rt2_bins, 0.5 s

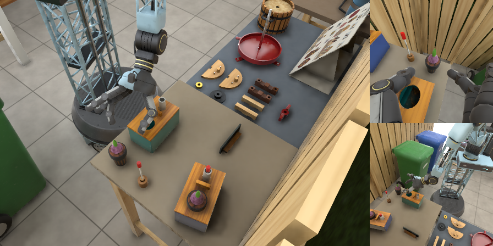R 443 -571 129, -1 -81 -58, -100 -1 3, 79, tips 0 -52 175, 30 125 157, 0 50 178, -30 123 159. Camera 775 -1031 901, -17 55 -82, 95 32 2

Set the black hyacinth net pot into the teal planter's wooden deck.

0 121 117 116 132 129 137 122 128 128 128 128 128 128 128 128 128 128 128 128
